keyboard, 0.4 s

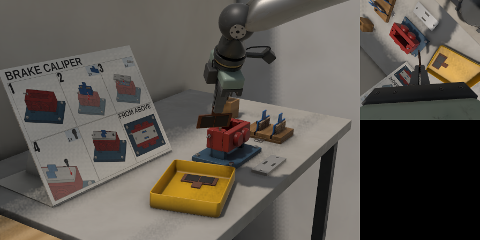R 99 348 1198, -10 91 40, 24 41 -88, 3. Camera 524, 1 31 95, 100 -4 0

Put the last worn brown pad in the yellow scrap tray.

> a32 f28 s70 i12 e21 x3
